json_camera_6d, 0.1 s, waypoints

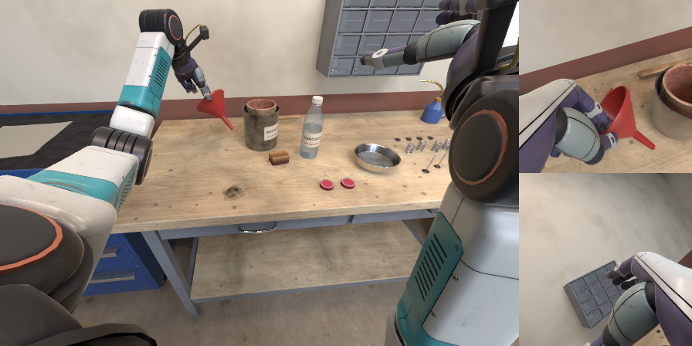R 192 -177 267, -32 -51 80, 84 -55 -1, 93, tips 15 -10 122, 21 103 119, 4 105 123, -13 105 119, -28 102 98. L -165 -246 678, 40 76 52, 27 44 -85, 0, tips 16 -40 121, 22 -54 121, 9 -52 122, -8 -28 68, -17 -30 58. Camera 455, 0 -78 -63
{"right": {"position": [0.192, -0.177, 0.267], "rotation": [-0.446, -0.668, -0.596, 0.837, -0.547, -0.015], "gripper": 0.093, "thumb": [0.015, -0.010, 0.122], "index": [0.021, 0.103, 0.119], "middle": [0.004, 0.105, 0.123], "ring": [-0.013, 0.105, 0.119], "little": [-0.028, 0.102, 0.098]}, "left": {"position": [-0.165, -0.246, 0.678], "rotation": [0.875, -0.484, 0.029, 0.273, 0.442, -0.854], "gripper": 0.000, "thumb": [0.016, -0.040, 0.121], "index": [0.022, -0.054, 0.121], "middle": [0.009, -0.052, 0.122], "ring": [-0.008, -0.028, 0.068], "little": [-0.017, -0.030, 0.058]}}

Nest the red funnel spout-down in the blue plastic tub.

{"right": {"position": [0.192, -0.177, 0.267], "rotation": [-0.446, -0.668, -0.596, 0.837, -0.547, -0.013], "gripper": 0.093, "thumb": [0.015, -0.010, 0.122], "index": [0.021, 0.103, 0.119], "middle": [0.004, 0.105, 0.123], "ring": [-0.013, 0.105, 0.119], "little": [-0.028, 0.101, 0.098]}, "left": {"position": [-0.121, -0.311, 0.636], "rotation": [0.948, -0.315, 0.048, 0.249, 0.642, -0.725], "gripper": 0.000, "thumb": [0.019, -0.064, 0.108], "index": [0.021, -0.042, 0.116], "middle": [0.005, -0.041, 0.116], "ring": [-0.008, -0.029, 0.063], "little": [-0.017, -0.031, 0.057]}}
